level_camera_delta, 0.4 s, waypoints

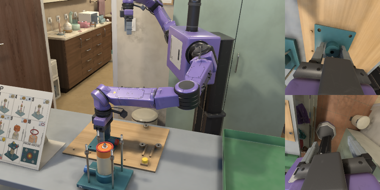R -79 277 1538, 0 100 0, -18 0 98, 94. L -150 637 940, 0 100 0, 27 0 96, 51. Base. Camera 676, 1 41 91, 100 -3 0

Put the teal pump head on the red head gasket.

R500500500 L500484500500500500471 B500500500
